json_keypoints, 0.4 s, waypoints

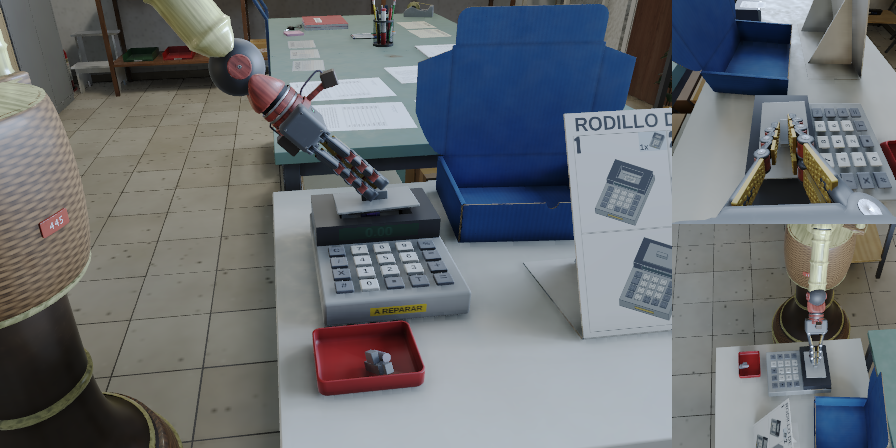R 696 179 120, 68 23 -69, 39 -92 7, 13. Camera 880 -623 489, -26 84 -48, 96 28 -2
{"arm": {"points": [614.2, 151.6, 203.4, 689.7, 194.4, 118.9, 702.3, 164.3, 121.3]}}

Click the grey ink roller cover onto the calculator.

{"arm": {"points": [611.6, 150.2, 199.5, 689.5, 187.1, 115.4, 697.2, 168.7, 116.9]}}
